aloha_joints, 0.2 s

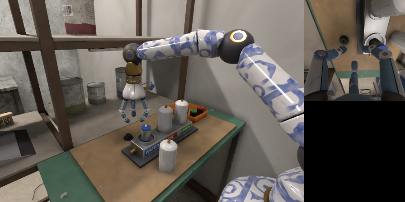R joints 24 51 57 72 -41 79 -113, 608 67 140, -1 1 -100, -81 58 1, 46, tips 0 -31 146, 27 15 147, -27 16 146. Torso joints 473. Base. Camera 151 445 460, 64 -67 -38, -72 -70 3
[0.413, 0.885, 1.000, 1.261, -0.716, 1.371, -1.977, 0.32, 0.000, -0.031, 0.146, 0.027, 0.015, 0.147, -0.027, 0.016, 0.146, 0.473, 0.000, 0.000, 0.000]

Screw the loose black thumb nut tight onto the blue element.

[0.361, 0.983, 0.943, 1.193, -0.761, 1.319, -1.985, 0.32, 0.000, -0.031, 0.146, 0.027, 0.015, 0.147, -0.026, 0.015, 0.146, 0.473, 0.000, 0.000, 0.000]
